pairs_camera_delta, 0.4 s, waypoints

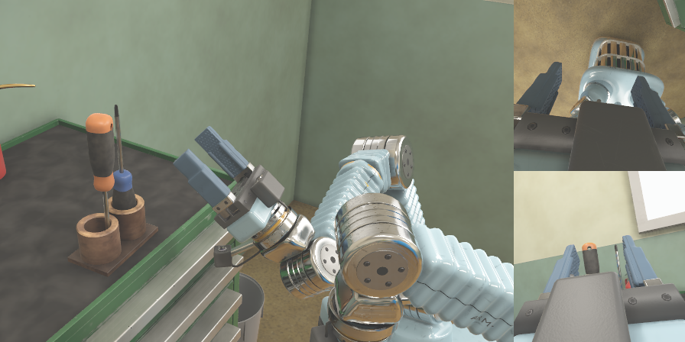R -76 -26 694, -69 -71 -17, 29 -47 83, 60. L 98 258 596, -4 86 51, -23 -50 83, 94. Camera 1476, 4 -86 -50

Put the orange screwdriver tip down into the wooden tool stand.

R: position x=+7 y=+0 z=+0 rotation rx=-0.1 ry=+0.1 rz=+0.1 | L: position x=+0 y=+0 z=+0 rotation rx=-0.1 ry=+0.0 rz=+0.1
